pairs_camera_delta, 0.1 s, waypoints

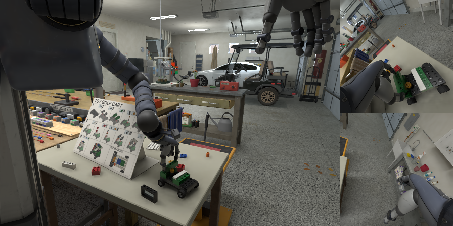R 218 -124 381, -1 97 25, 92 -9 39, 96, tips 15 -12 123, 21 106 124, 4 106 125, -13 107 122, -28 104 102. L 0 197 772, -1 97 26, -60 20 -78, 37, tips 15 -11 124, 15 -83 125, 7 -44 65, -10 -41 58, -22 -40 53. Base. Camera 458, 1 -97 -25

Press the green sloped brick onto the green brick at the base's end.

R: position x=+0 y=-1 z=+0 | L: position x=-4 y=-2 z=-5 rotation rx=+0.0 ry=+3.1 rz=+0.8 grip=-15 thumb thumb_x=+2 thumb_y=-29 thumb_z=-6 index index_x=+3 index_y=+30 index_z=-6 middle middle_x=+0 middle_y=+0 middle_z=-2 ring ring_x=+0 ring_y=+0 ring_z=-1 little little_x=+0 little_y=+0 little_z=-1 | base forward=+0 left=+0 turn_left=+0.0
